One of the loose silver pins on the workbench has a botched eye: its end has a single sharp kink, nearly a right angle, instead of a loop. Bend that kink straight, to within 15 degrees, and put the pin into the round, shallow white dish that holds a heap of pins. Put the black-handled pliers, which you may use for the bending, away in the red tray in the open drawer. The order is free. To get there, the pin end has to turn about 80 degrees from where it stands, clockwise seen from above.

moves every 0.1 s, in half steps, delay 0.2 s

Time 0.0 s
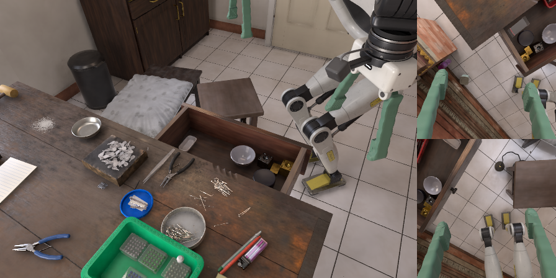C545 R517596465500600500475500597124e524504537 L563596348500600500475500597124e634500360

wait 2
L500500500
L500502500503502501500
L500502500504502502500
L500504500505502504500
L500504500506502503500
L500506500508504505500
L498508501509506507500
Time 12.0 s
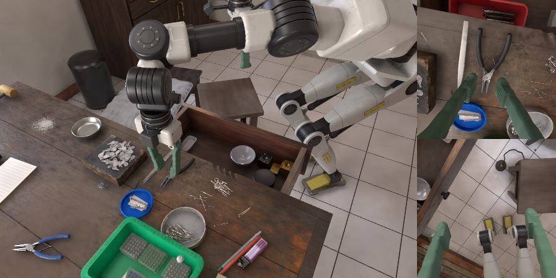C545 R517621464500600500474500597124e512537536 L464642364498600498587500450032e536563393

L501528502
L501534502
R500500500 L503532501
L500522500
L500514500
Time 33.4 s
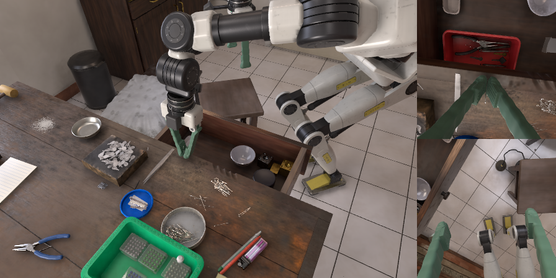C545 R517621465500600500475500597124e511537536 L475648382493599490584500446001e550553377

L500504500481510511500
L500504500485508509500
L500504500491504505500
L500504500e501512490
hold
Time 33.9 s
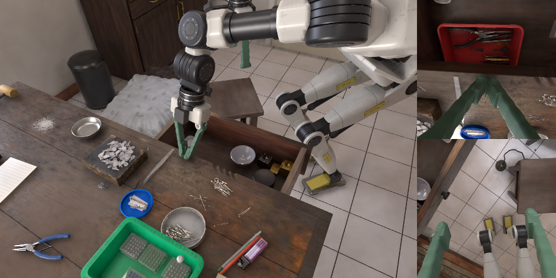C545 R517621465500600500474500597124e512537536 L475649382483596477580500439001e552551375

L499502498500500500500
hold
hold
L500502500500500500510
L500502500500500500504
hold
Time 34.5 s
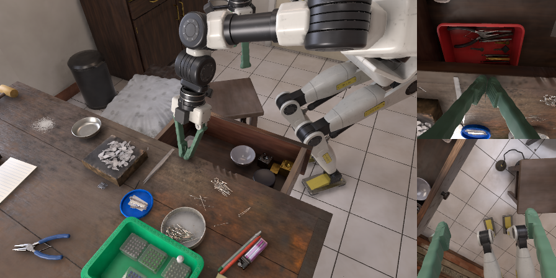C545 R517621465500600500474500597124e512537536 L475650381482596477579500439004e552553374

hold
hold
L500502500500500500497
hold
L500500500500500500505
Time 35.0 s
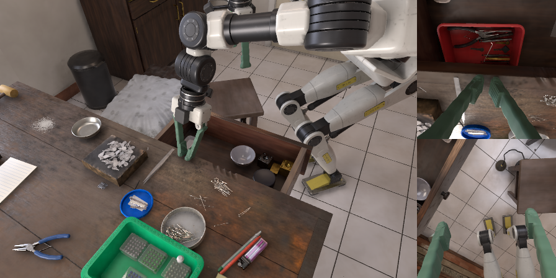C545 R517621465500600500474500597124e512537536 L475650382482596477579500439005e552553374

hold
hold
hold
hold
hold
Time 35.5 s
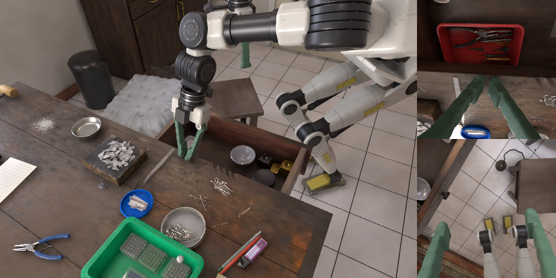C545 R517621465500600500474500597124e512537536 L475649382482596477579500439009e552553374

L500494500
L500488500500498500500
L500482500501494502505
L499480503501488502500
L501484506504480502500
L501492509505472504507
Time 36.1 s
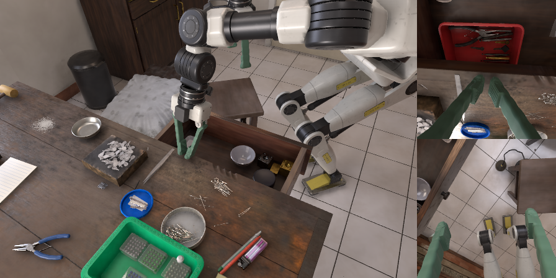C545 R517621465500600500475500597124e512537536 L475646382483596477582501443010e552551374

L501498509505468504500
L500500512506466503503
L500500512508464505500
L502500511506464506503
L502500511505466504500
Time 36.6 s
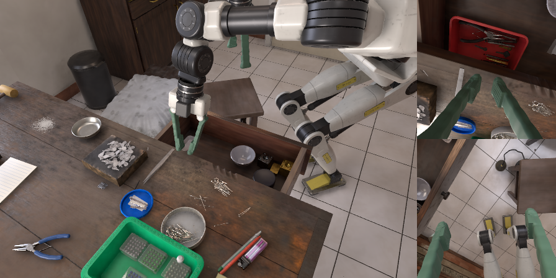C545 R517621465500600500474500597124e512537536 L475645385486596477595507470020e550553376

L502500511506466503504e492502510
L500500512508464505500e493500509
L502498511508464505503e496494509
L503498512505466504500e493498511
L501498513505466504503e495500508
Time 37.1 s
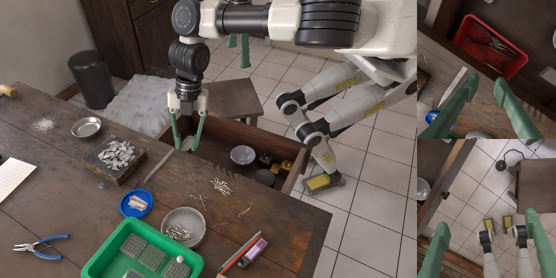C545 R517621465500600500474500597124e512537536 L475645387489597479599512500029e548553378

L500502512508466505500e499496505
L501500509508464505504e499490510
L502498511506464503500e498494508
L502498511505466504503
L500500512506466506500
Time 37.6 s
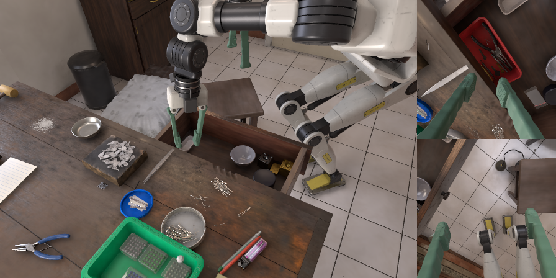C545 R517621464500600500474500597124e512537536 L475645390491598481593515533037e547552380

L500502512508466505503e498502501
L500500512508466505500e499498503
L500498512506466503503e498500504
L502500511506464503500e497506499
L502500511506464506503e500500500
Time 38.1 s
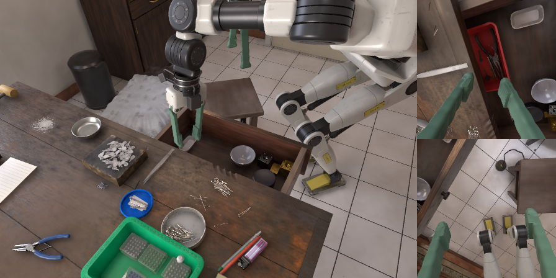C545 R517621465500600500474500597124e512537536 L476645393492598484577516562045e547552381

L502500511506466506500e502498499
L502498511506470503500e501502497
L501500509504478502500
L500502504503486501500e501496502
hold
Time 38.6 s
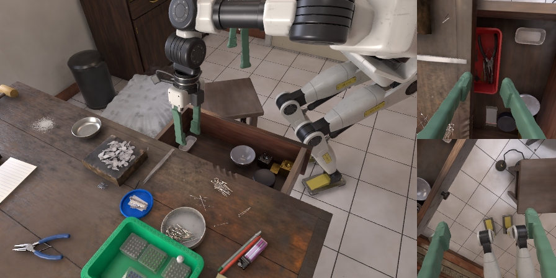C545 R517621465500600500474500597124e512537536 L476644396493599488554514583049e547553380

hold
hold
L501506502500500500494
L502512503502500499475
L504524507503500498500
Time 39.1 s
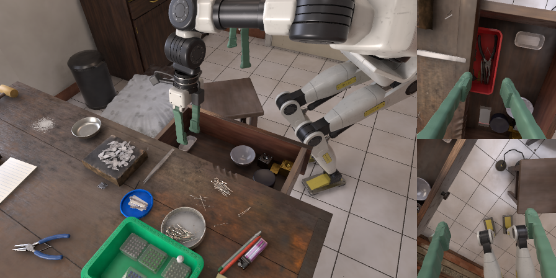C545 R517621465500600500474500597124e512537536 L476645397493599488550514585049e547553381

L505534509505500497461
L507540508507500496500
L504542507508500498477
L503548505
L504550502502500499500e494522494
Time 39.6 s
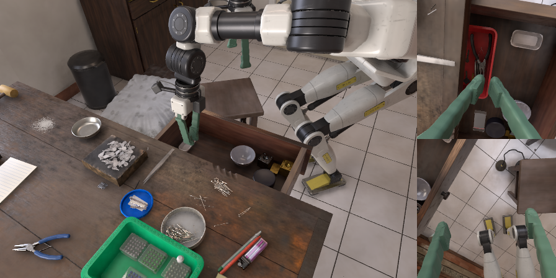C545 R517621465500600500474500597124e512537536 L477654399496600493550508586000e545558378

L501552502
L499550498
L498550497
L498546497
L500534500
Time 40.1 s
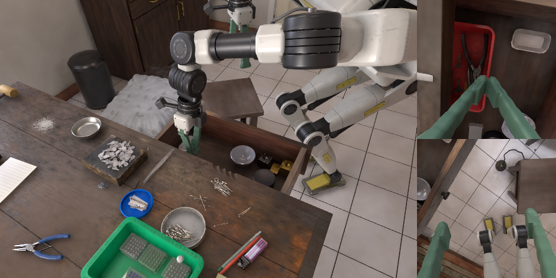C545 R517621465500600500474500597124e512537536 L478668399497600494550507586000e543566377

L500522500
hold
hold
L500500500
hold
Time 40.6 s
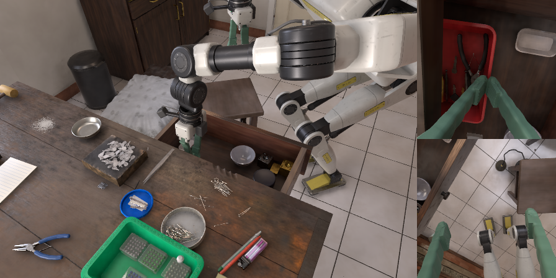C545 R517621465500600500474500597124e512537536 L477673399497600494550507586000e542569377

L500498500
L506492499502502499500
L511482496503506498500
L519472493505508497500
L523466491507510496500
L521470492507508496500e520474486
L514478496505510497500e514478492
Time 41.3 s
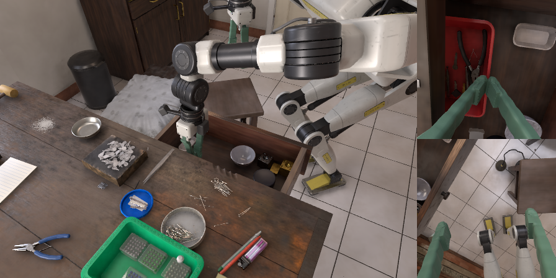C545 R517621465500600500474500597124e511537536 L481669397498600497554504584000e546566373

L508488498502520496500
L503496498501536497500
L500500500500556500500
L500500500500572500500
L500500500500586500500e500480512
